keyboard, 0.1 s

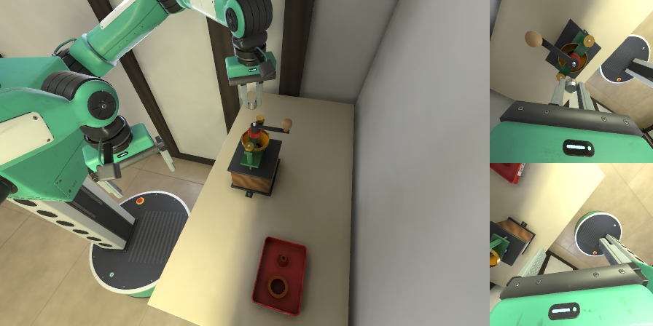R -245 393 265, 1 100 0, -85 1 -53, 110. L -5 378 489, -1 100 0, -99 -1 -17, 25. Base. Camera 1474, -5 80 60, 100 6 0

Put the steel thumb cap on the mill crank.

R> a1 L> d2 r3 s8 q2 x24
